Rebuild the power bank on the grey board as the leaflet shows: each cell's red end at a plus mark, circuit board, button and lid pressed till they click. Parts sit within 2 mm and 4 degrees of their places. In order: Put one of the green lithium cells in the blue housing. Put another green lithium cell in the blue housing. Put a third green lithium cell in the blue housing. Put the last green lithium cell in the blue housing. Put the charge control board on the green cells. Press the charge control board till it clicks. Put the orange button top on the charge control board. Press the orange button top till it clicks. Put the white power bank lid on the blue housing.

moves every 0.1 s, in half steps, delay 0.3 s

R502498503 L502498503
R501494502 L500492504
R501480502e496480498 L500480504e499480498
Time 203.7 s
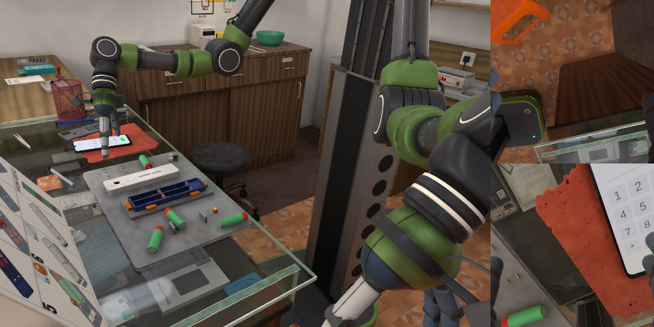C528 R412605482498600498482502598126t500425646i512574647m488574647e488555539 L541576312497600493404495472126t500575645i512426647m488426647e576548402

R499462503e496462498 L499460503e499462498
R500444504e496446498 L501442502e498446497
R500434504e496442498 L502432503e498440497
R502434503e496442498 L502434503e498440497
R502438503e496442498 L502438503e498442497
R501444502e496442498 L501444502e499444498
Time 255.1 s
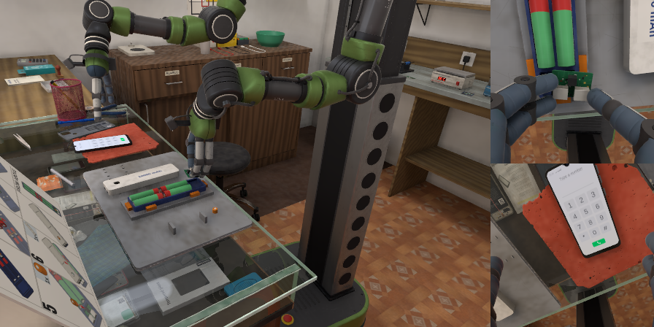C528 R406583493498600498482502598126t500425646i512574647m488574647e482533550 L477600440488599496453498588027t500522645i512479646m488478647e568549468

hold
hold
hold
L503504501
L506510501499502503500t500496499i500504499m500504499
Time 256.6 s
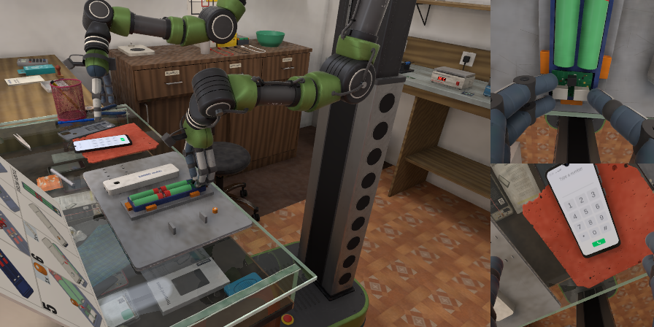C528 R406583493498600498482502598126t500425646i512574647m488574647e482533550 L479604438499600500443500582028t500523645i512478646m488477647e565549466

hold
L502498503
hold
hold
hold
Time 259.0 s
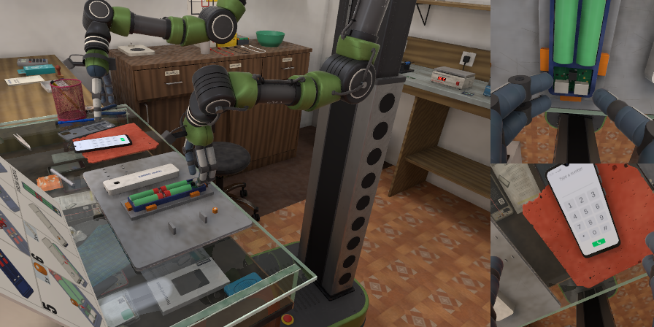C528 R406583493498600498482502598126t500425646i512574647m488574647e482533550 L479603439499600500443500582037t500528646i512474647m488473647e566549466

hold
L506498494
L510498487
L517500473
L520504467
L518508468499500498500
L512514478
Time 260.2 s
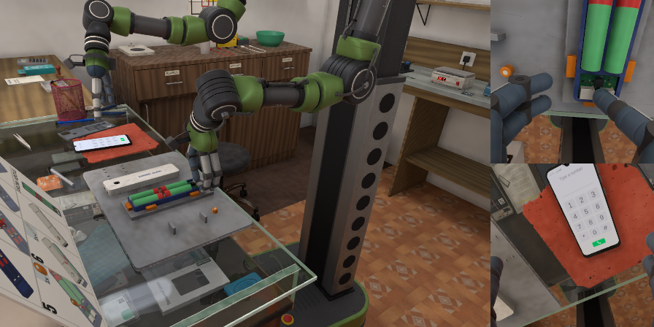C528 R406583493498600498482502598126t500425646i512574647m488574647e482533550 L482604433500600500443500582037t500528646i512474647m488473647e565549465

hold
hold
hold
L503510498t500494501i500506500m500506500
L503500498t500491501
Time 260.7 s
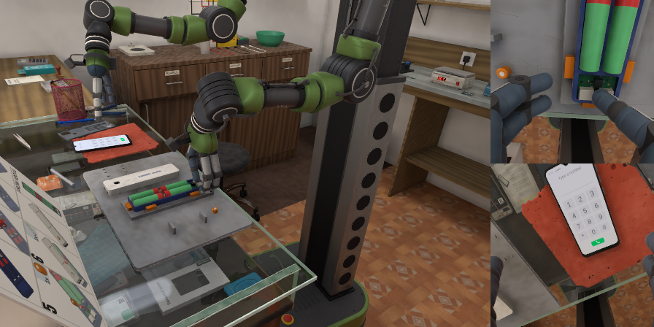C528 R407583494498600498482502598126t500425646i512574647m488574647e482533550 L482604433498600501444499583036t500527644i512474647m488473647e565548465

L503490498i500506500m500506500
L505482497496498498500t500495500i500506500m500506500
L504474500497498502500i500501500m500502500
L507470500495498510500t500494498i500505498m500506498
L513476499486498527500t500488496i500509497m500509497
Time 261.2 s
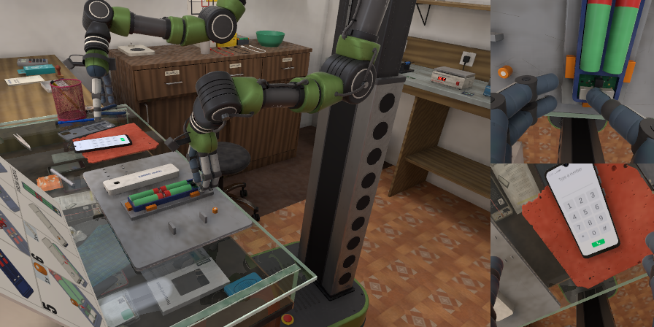C528 R406583493498600498482502598126t500425646i512574647m488574647e482533550 L482604433500600500443500582024t500521646i512480647m488479647e565549465

L522482494478494549500t500498500i500501500m500501500
L533492482471482567500t500499500i500501500m500501500
L548498468471470574500t500505502i500497501m500497501
L559504454482458555500i500498501m500498501
L561508446497452530500
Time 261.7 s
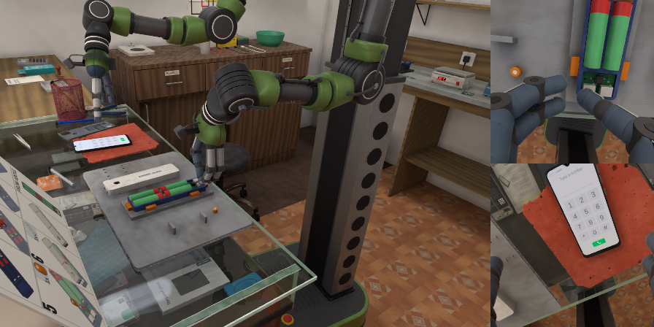C528 R406583493498600498482502598126t500425646i512574647m488574647e482533550 L483599432483598492442496581011t500514644i512486645m488486646e572550469

L548510452507460507500
L535512465510472496500
hold
L509504492
hold
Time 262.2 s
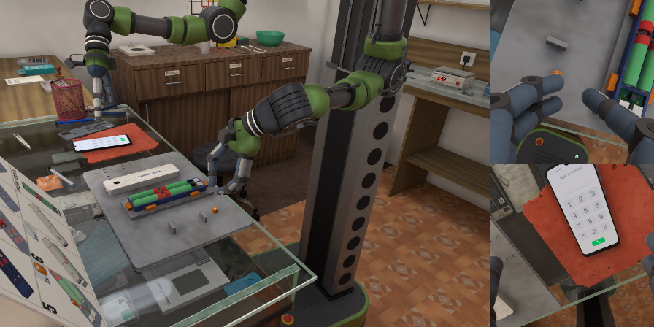C528 R407583493498600498482502598126t500425646i512574647m488574647e482533550 L493600423461589477425483563017t500518645i512484646m488484647e591550484

hold
hold
hold
L499502498504496495500
L496506498510494487500
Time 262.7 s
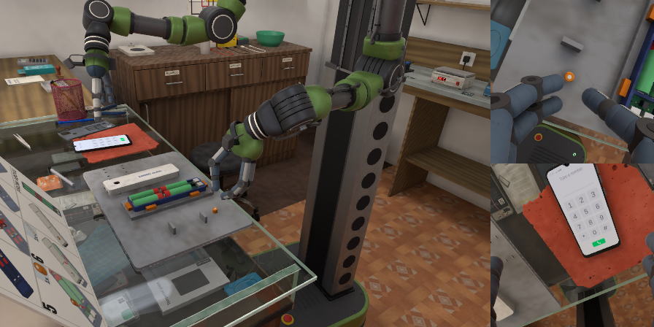C528 R406583493498600498482502598126t500425646i512574647m488574647e482533550 L495601421463590477422484560017t500518645i512484646m488484647e591550484

L490512495523486472500
L485520491531482460500
L481528488536476452500
L481534488535476450500
L489532493525482464500
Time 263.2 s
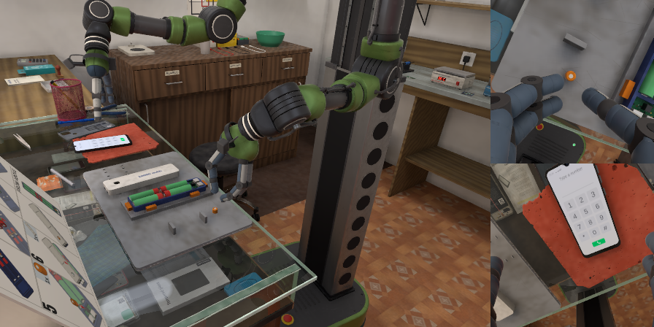C528 R406583493498600498482502598126t500425646i512574647m488574647e482533550 L494603420473595482418487555017t500518645i512484646m488484647e588550481

L493528497514490480500
hold
L504508502
L504502502500500500500
hold
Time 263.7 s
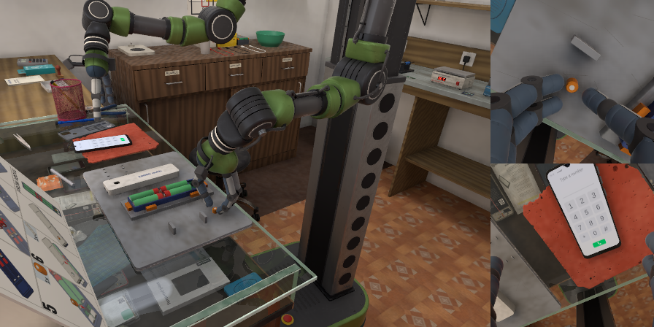C528 R406583493498600498482502598126t500425646i512574647m488574647e482533550 L491610419500600499410500543017t500518645i512484646m488484647e574550469

hold
hold
Lm500499500
Lt500497500i500504500m500504500
L500500500t500496500i500505500m500505500
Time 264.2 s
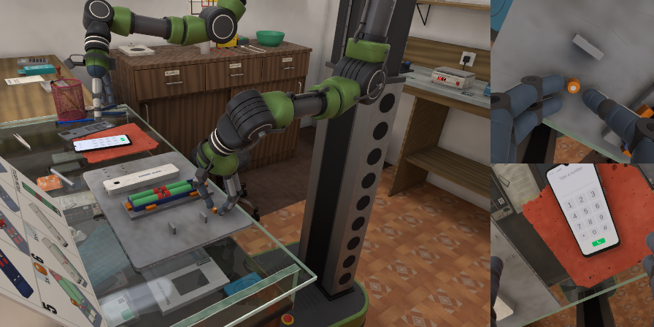C528 R406583493498600498482502598126t500425646i512574647m488574647e482533550 L492610419500600500410500543017t500518645i512484646m488484647e573550468

L499500498t500496500i500505500
L497500499t500496500i500505500m500506500
Lt500496500i500505500m500506500
Lt500501500i500501500m500506500
Lt500501500i500500499m500507499
Lt500499500i500502499m500502499
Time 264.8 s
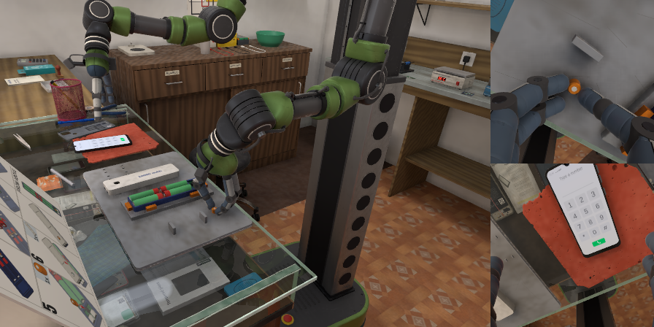C528 R407583493498600498482502598126t500425646i512574647m488574647e482533550 L492610419500600500410500543008t500513645i512489647m488487647e573550468

Lt500494498i500505498m500502498
Lt500492497i500507498m500504498
Lt500492497i500507498
Li500508498
L503498501m500502499
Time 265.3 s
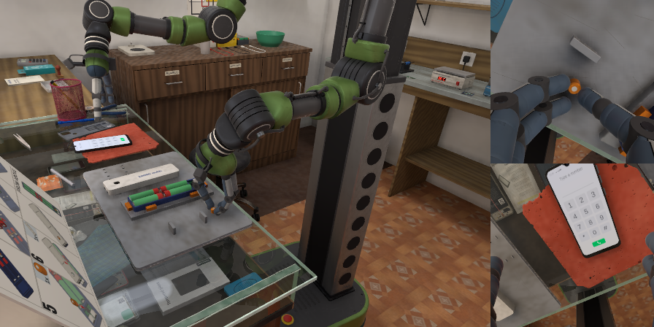C528 R406583493498600498482502598126t500425646i512574647m488574647e482533550 L491610419500600500410500543005t500513645i512490647m488493646e573550468

L503488501
L502476503498500504500
L497460511487498524500
L491450524477496547500
L480450548469492571500t500497499i500509496m500499500
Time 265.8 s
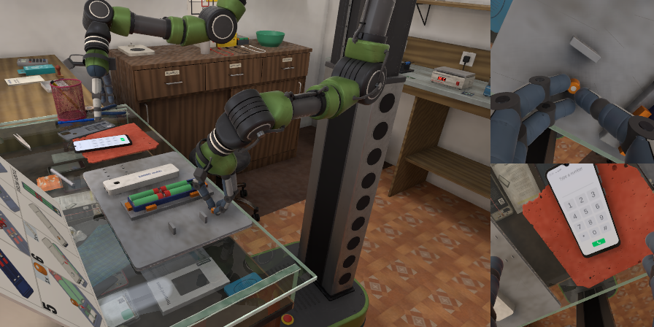C528 R406583493498600498482502598126t500425646i512574647m488574647e482533550 L491610419500600500410500543000t500511645i512489647m488497644e573550468

L466456568469486575500t500496499
L451468581490480541500i500510495m500501500
L441478583515476498500t500495498i500509496m500501500
L439488568530480458500
L450498549534486437500
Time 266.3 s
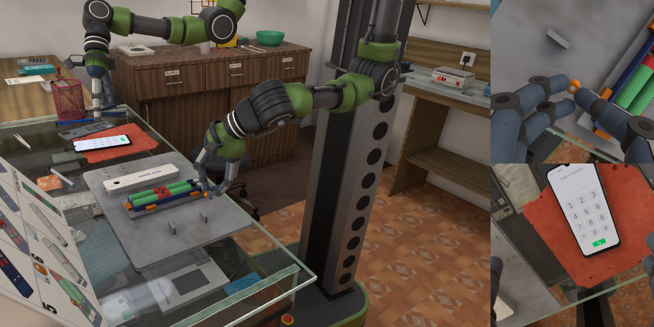C528 R406583493498600498482502598126t500425646i512574647m488574647e482533550 L487601424469594485412478541000t500510645i512489648m488496644e588550480

L470506528525492442500
L486510516517496459500
L499506510510498478500
L504502507t500498499i500507497m500498501
Lt500499500i500506498m500497502
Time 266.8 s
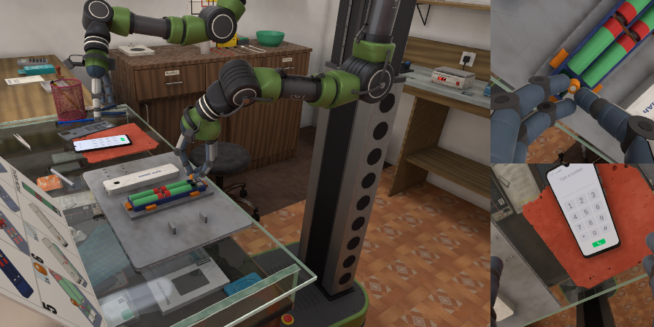C528 R406583493498600498482502598126t500425646i512574647m488574647e482533550 L477600437490599495404492528000t500510645i512489647m488497644e577550473

Lt500499500m500497501
hold
L499500498i500505498
hold
hold
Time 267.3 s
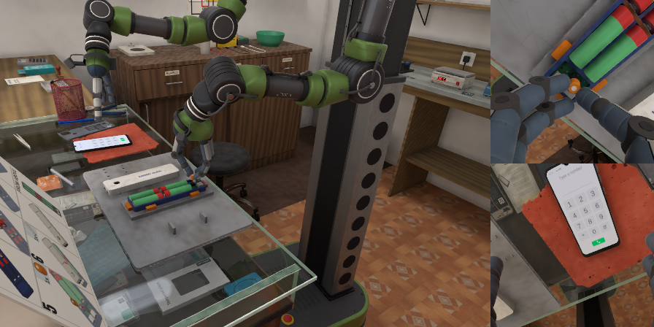C528 R407583494498600498482502598126t500425646i512574647m488574647e482533550 L477601439500600500404500526003t500512646i512490647m488495646e572550471

L506502501505500504500
L507508500507500507500
L507512500
L504512500505500504500
L503510501
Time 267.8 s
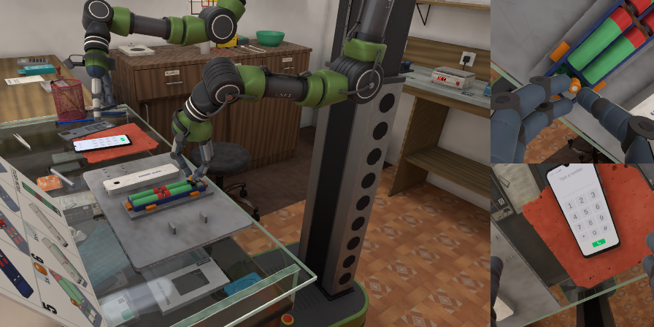C528 R406583493498600498482502598126t500425646i512574647m488574647e482533550 L476601438500600500404500527003t500512646i512490647m488494645e572550471

hold
hold
hold
hold
L502500503
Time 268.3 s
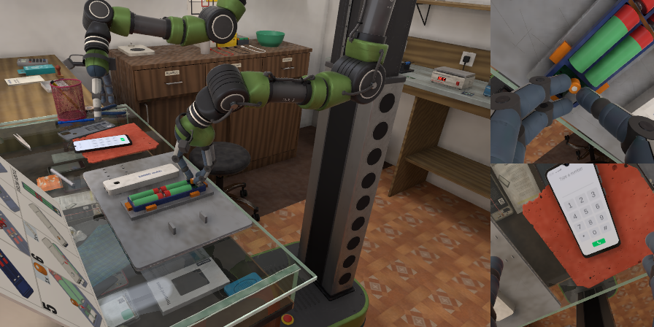C528 R406583493498600498482502598126t500425646i512574647m488574647e482533550 L477603438497600504404496526003t500512646i512490647m488494645e573550471

hold
hold
hold
Li500503499
L503498501t500499500i500501500
Lt500501500i500499500m500499500
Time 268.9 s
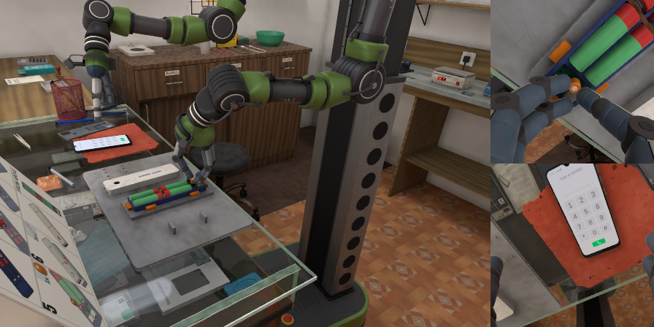C528 R406583493498600498482502598126t500425646i512574647m488574647e482533550 L477603438497600504404496526003t500512646i512490647m488494645e573550471

Lt500502500i500498500m500497500
L501492502t500504500i500497500m500496500
L503486501t500505500i500496500m500495500
L510478494496500498500t500503500i500496500m500494501
L519480486494500494500m500494501
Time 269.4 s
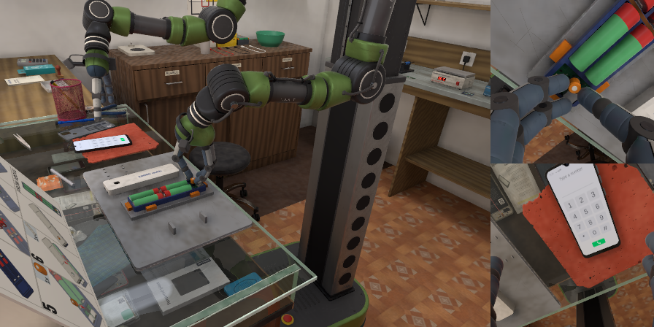C528 R406583493498600498482502598126t500425646i512574647m488574647e482533550 L477603438497600504404496526006t500514646i512488647m488492645e573550471

L521488485492500495500
L517498490495500496500
L510508494i500500499
L505510497
L503512498
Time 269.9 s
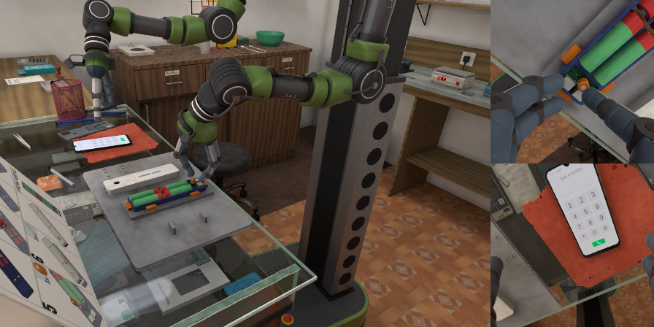C528 R406583493498600498482502598126t500425646i512574647m488574647e482533550 L480600437499600501404499527016t500517646i512484647m488485646e574550471

L503512501
L504512500
hold
hold
L504514500
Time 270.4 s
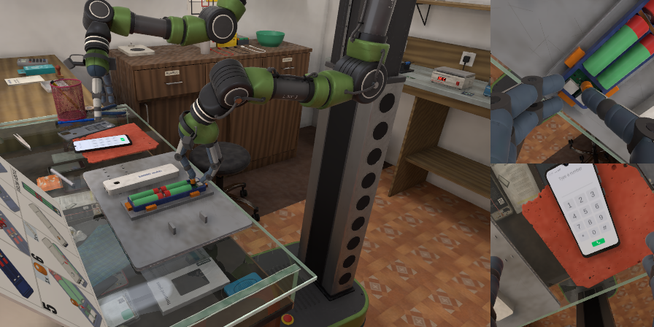C528 R406583494498600498482502598126t500425646i512574647m488574647e482533550 L480601436499600500404499526016t500517645i512484646m488485646e574550471

L504516500
hold
L507516500
hold
hold
hold
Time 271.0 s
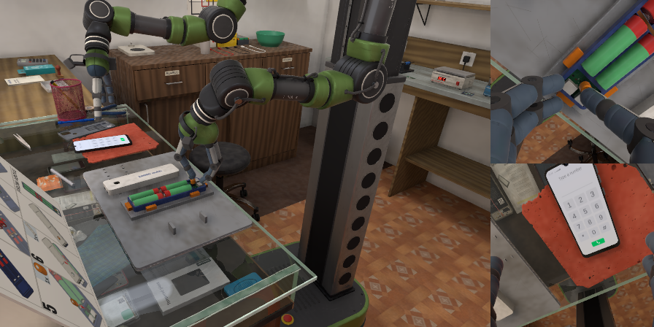C528 R406583494498600498482502598126t500425646i512574647m488574647e482533550 L480601436498600500404498526014t500516645i512484646m488485646e574550471

L507520500
L507522500t500503502
hold
L509522499
hold
Lt500504503
Lt500505503
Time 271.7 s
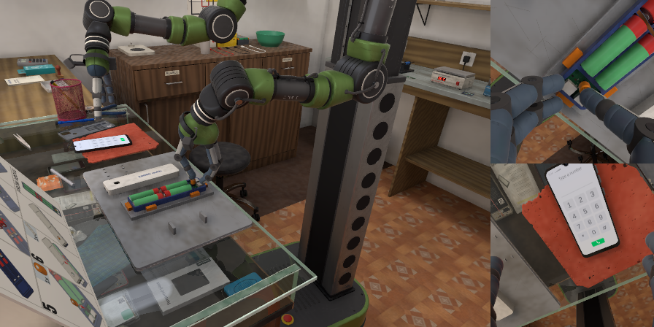C528 R407583494498600498482502598126t500425646i512574647m488574647e482533550 L480602436498600500404498526014t500515644i512484646m488485646e574550471

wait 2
L509510499t500506503
L507498500
L506492499t500506503
L503488501
L498490501504500502500
L494492506509500506500t500501500
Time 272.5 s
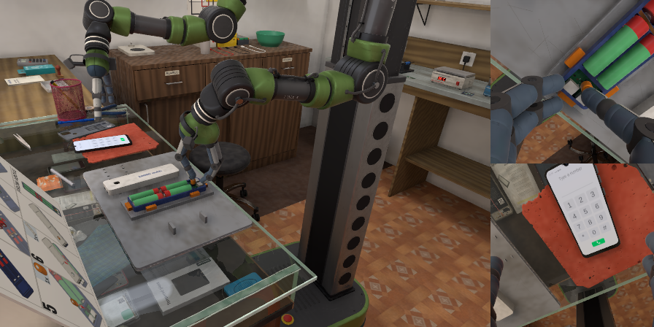C528 R406583493498600498482502598126t500425646i512574647m488574647e482533550 L480601436499600500404499526016t500518646i512484646m488485646e574550472

L491496505516500511500t500497498
L488498507520500514500t500496498
L485502507521500515500
L485508507520500514500
L490516504515500509500
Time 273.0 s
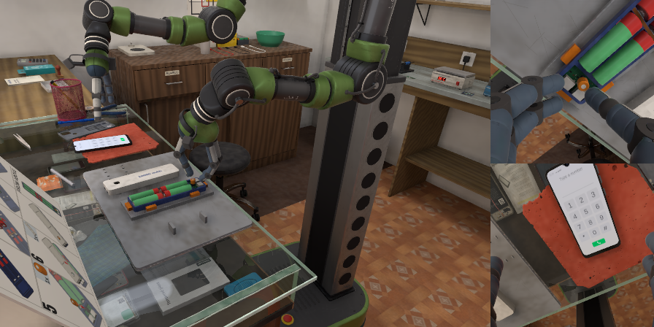C528 R406583493498600498482502598126t500425646i512574647m488574647e482533550 L479600436496600506404494526018t500519647i512484646m488485646e574550471

L498520504
L501516502
hold
hold
hold
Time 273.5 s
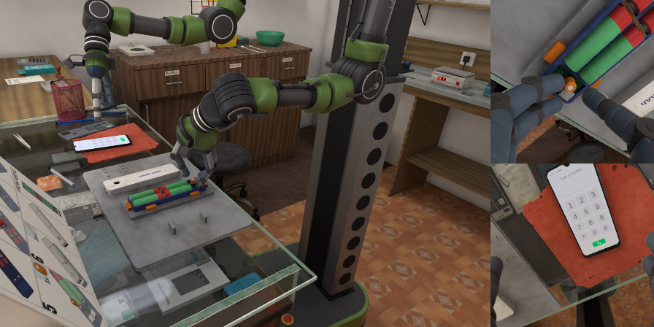C528 R406583493498600498482502598126t500425646i512574647m488574647e482533550 L476602437489598517404485525016t500518646i512484646m488485646e573550470

hold
L501500502497500499500
L501500502493500497500
L502500503492500495500
L502500503490500495500
L500500504489500493500
L500500504489500493500
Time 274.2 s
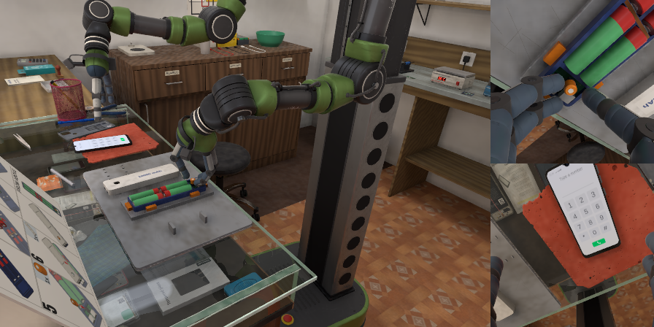C528 R406583493498600498482502598126t500425646i512574647m488574647e482533550 L476603438489598516404485525016t500518646i512484646m488485646e573550470

L502500503489500493500
L502500503489500493500
L502500503489500493500t500499499
L502502503490500492500
L502502503490500492500
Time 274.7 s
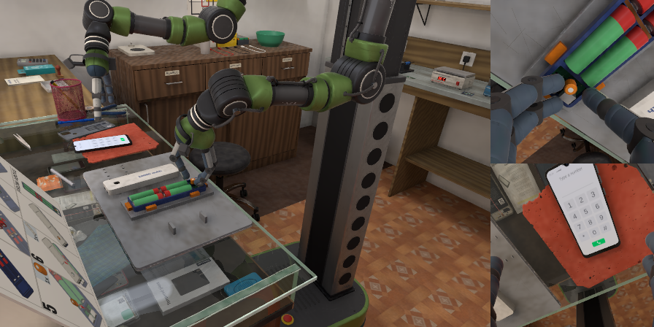C528 R406583493498600498482502598126t500425646i512574647m488574647e482533550 L476603438494599509404492526016t500518646i512484646m488485646e573550471

L502502503491500494500t500498500
hold
Lt500500501
hold
hold
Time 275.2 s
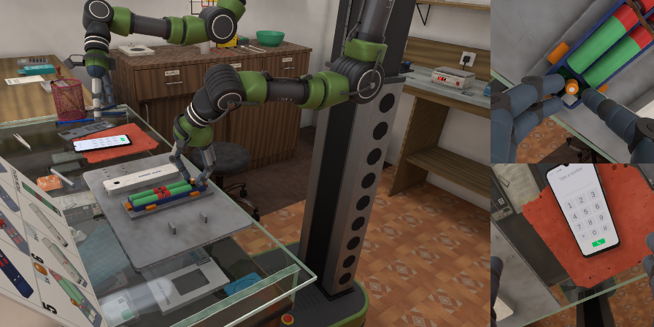C528 R406583493498600498482502598126t500425646i512574647m488574647e482533550 L476604438499600501404499527016t500517645i512484646m488485646e572550471

hold
Lt500494499i500504500m500504500
hold
Lt500494499i500504500m500505500
Lt500495500i500499500m500505500
Lt500498500i500499500m500505500
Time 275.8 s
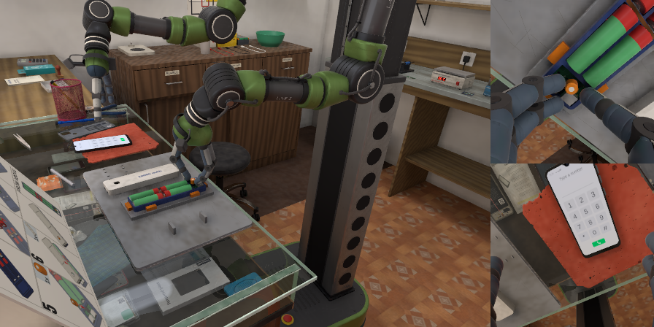C528 R406583493498600498482502598126t500425646i512574647m488574647e482533550 L476604438500600500404500527011t500514645i512486646m488486646e572550471

Lt500501500m500505500
Lt500502500m500505500
Lt500497499i500503499m500501499
hold
Lt500496499
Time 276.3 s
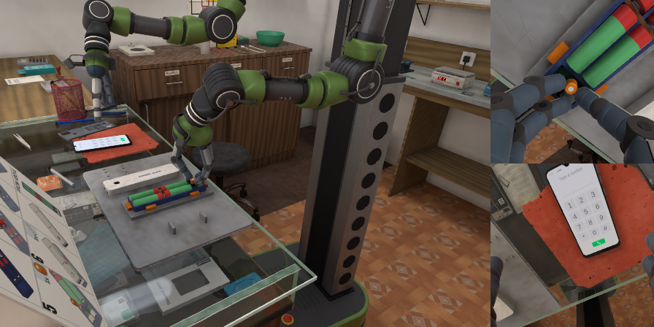C528 R406583493498600498482502598126t500425646i512574647m488574647e482533550 L476604438500600500404500527005t500511645i512486647m488493647e572550471

hold
hold
L503498501
L503496501
L503494501
L503494501
L503494501
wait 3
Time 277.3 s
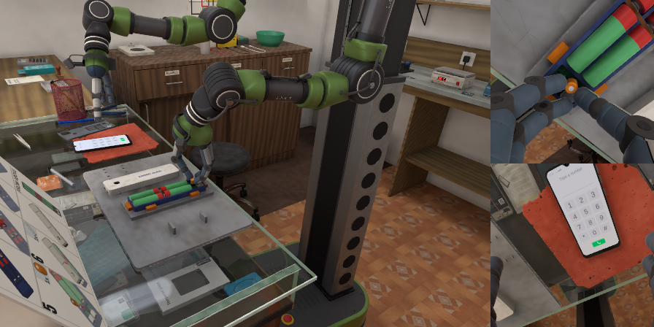C528 R406583493498600498482502598126t500425646i512574647m488574647e482533550 L476603438500600500404500527003t500510645i512486646m488494646e572550471

L502500499
L502504499t500497499i500503499m500501500
L503506501
L503506501t500497499
Lt500496498i500504499m500501499
Lm500501499
L503502501t500495498m500502499
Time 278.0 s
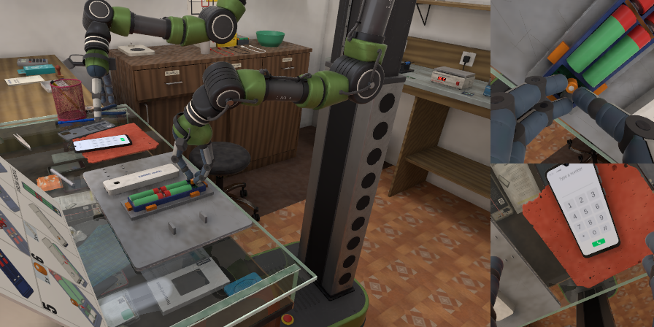C528 R406583493498600498482502598126t500425646i512574647m488574647e482533550 L476603438499600500404499526001t500509645i512487646m488494646e572550471

L503500501i500505499
L503498501t500496499
L504496500
hold
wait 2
Li500504498
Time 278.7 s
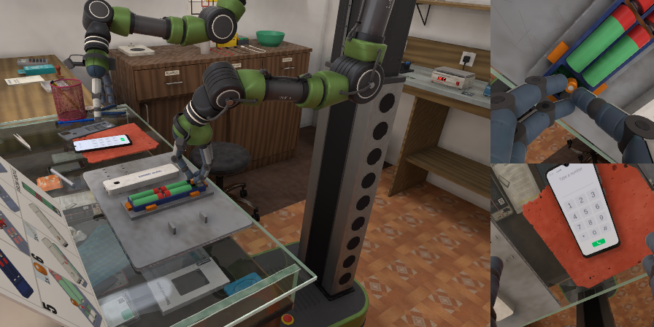C528 R406583493498600498482502598126t500425646i512574647m488574647e482533550 L476603438500600500404500527000t500508645i512487646m488496645e572550471

Lt500497499i500503499m500499501
Lt500498499i500502499m500498501
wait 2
L503494501t500499500i500501500
L501488502t500499500i500500501m500501500
L501480502t500501500i500498500m500499500
L501472502t500503500i500497500m500497500
L501468502t500511500i500490499m500488500
L498464501497500507500t500518500i500483500m500480501
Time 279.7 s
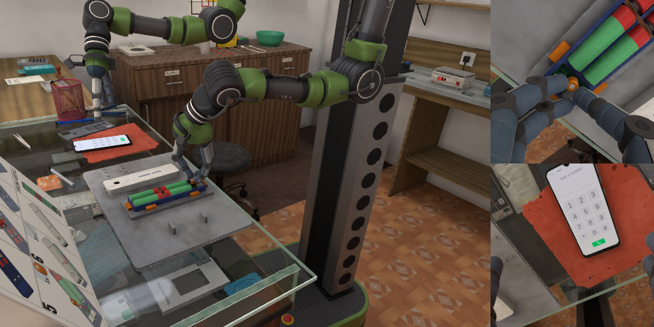C528 R406583493498600498482502598126t500425646i512574647m488574647e482533550 L477602438500600500404500527000t500509645i512488647m488495645e572550471

L491464505491504527500t500524500i500477500m500474501
L480462510482512551500t500526500i500474500m500472501
L462470519473526571500t500526500i500475500m500473500
L441482527466542578500t500517500i500485500
L416502531459562560500
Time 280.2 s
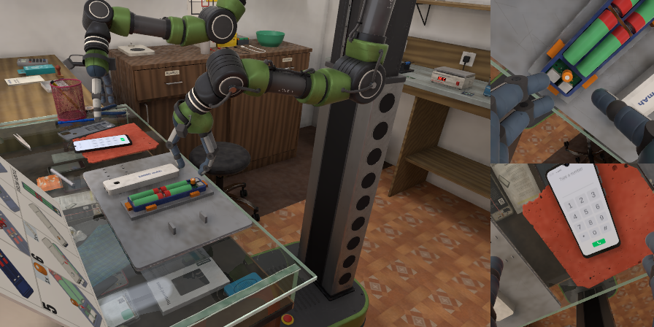C528 R406583493498600498482502598126t500425646i512574647m488574647e482533550 L475596439492600497404493528044t500531646i512467647m488472647e573550471

L398520532458576535500i500499500m500496500
L392534531464572510500
L403542529474558495500
L431538521485538491500
L458528516492524491500
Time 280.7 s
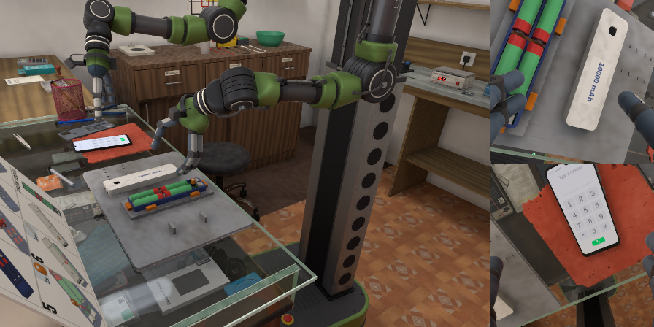C528 R407583494498600498482502598126t500425646i512574647m488574647e482533550 L459594444451586486430470565085t500552646i512449647m488449647e581551475

L482514509
hold
hold
L501500502
hold
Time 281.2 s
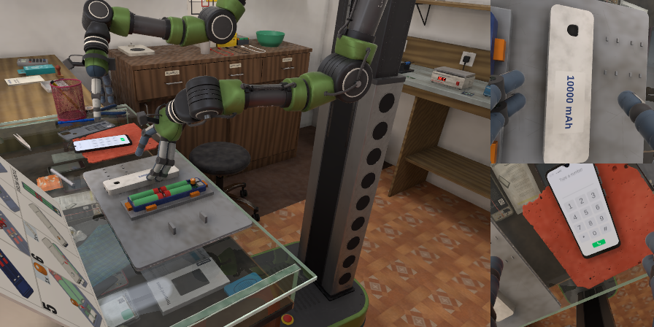C528 R406583493498600498482502598126t500425646i512574647m488574647e482533550 L447601447452587489446480582086t500552646i512449647m488449647e565549469

hold
hold
L500500500502500492500t500496500i500504500m500504500
L497504499504500479500m500505500
L488510500505500459500t500496500i500504500
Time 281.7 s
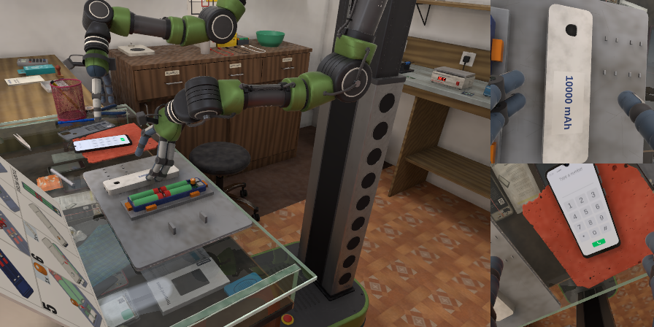C528 R406583493498600498482502598126t500425646i512574647m488574647e482533550 L447601447452587490446480582086t500552646i512449647m488449647e564549469

L480516498508500441500t500495500i500504500m500505500
L477524498509498431500t500495500i500504500m500505500
L479528496508498429500t500495500i500505500m500505500
L487528498507498446500t500495500i500505500m500505500
L496524500t500495500i500505500m500505500
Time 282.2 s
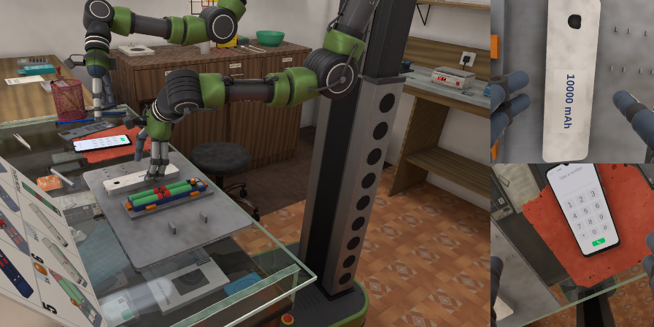C528 R407583493498600498482502598126t500425646i512574647m488574647e482533550 L445604447474596493443490582074t500546646i512454647m488455647e554546466

L503516501502500487500t500495500i500505500m500505500
Lt500495500i500505500m500505500
Lt500495500i500505500m500505500
Lt500495500i500505500m500505500
Lt500495500i500505500m500505500
